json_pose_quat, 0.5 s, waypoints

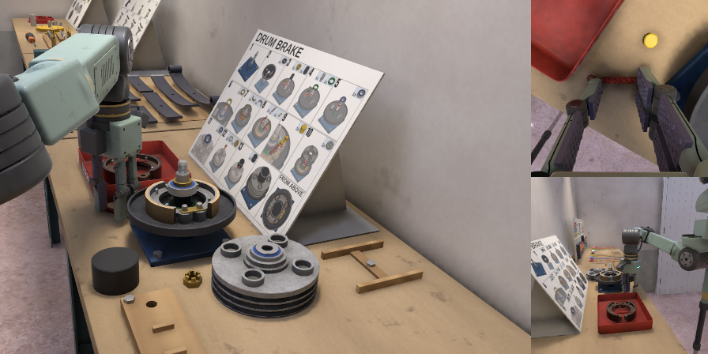R 508 114 23, 0 0 -100, 87 -50 0, 38. Base. Camera 672 -670 410, 9 92 -39, 100 -7 7
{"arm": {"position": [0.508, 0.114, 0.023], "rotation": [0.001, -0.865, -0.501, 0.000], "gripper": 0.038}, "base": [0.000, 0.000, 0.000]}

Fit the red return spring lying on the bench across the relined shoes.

{"arm": {"position": [0.522, 0.103, 0.102], "rotation": [0.002, -0.786, -0.619, 0.000], "gripper": 0.035}}
